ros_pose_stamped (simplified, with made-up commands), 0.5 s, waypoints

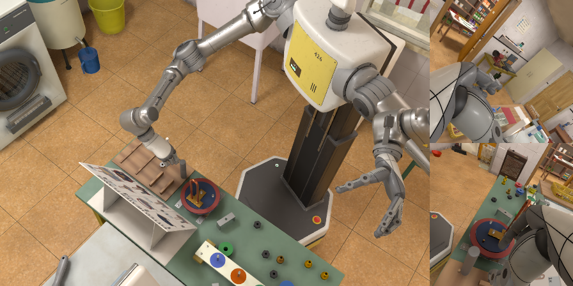R 599 -108 986, -19 -5 -98, -30 95 1, 23, tips 14 24 134, 16 78 136, 7 48 78, -11 43 71. L 397 520 1517, 97 9 -22, 10 -99 5, 104, tips 9 10 133, 25 -112 135, 6 -113 135, -11 -113 131. Base. Camera 890 696 2363, -29 -47 -83, -87 48 3
right_pose: {position: {x: 0.5989, y: -0.1079, z: 0.9860}, orientation: {x: 0.154, y: -0.983, z: 0.012, w: 0.101}}
right_gripper: {position: 0.0227}
right_thumb: {thumb_x: 0.0142, thumb_y: 0.0238, thumb_z: 0.1340}
right_index: {index_x: 0.0163, index_y: 0.0777, index_z: 0.1356}
right_middle: {middle_x: 0.0068, middle_y: 0.0475, middle_z: 0.0778}
right_ring: {ring_x: -0.0109, ring_y: 0.0433, ring_z: 0.0710}
left_pose: {position: {x: 0.3975, y: 0.5196, z: 1.5172}, orientation: {x: -0.778, y: -0.054, z: -0.626, w: 0.014}}
left_gripper: {position: 0.1037}
left_thumb: {thumb_x: 0.0088, thumb_y: 0.0099, thumb_z: 0.1331}
left_index: {index_x: 0.0249, index_y: -0.1125, index_z: 0.1348}
left_middle: {middle_x: 0.0065, middle_y: -0.1125, middle_z: 0.1353}
left_ring: {ring_x: -0.0114, ring_y: -0.1133, ring_z: 0.1313}
base: {forward: 0.0000, left: 0.0000, turn_left: 0.000}

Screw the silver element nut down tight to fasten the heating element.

right_pose: {position: {x: 0.6143, y: -0.1845, z: 0.8750}, orientation: {x: 0.130, y: -0.991, z: 0.003, w: 0.043}}
right_gripper: {position: 0.0228}
right_thumb: {thumb_x: 0.0139, thumb_y: 0.0233, thumb_z: 0.1340}
right_index: {index_x: 0.0162, index_y: 0.0770, index_z: 0.1355}
right_middle: {middle_x: 0.0067, middle_y: 0.0474, middle_z: 0.0804}
right_ring: {ring_x: -0.0109, ring_y: 0.0438, ring_z: 0.0706}
left_pose: {position: {x: 0.3978, y: 0.5202, z: 1.5169}, orientation: {x: -0.778, y: -0.054, z: -0.626, w: 0.014}}
base: {forward: 0.0000, left: 0.0001, turn_left: 0.000}
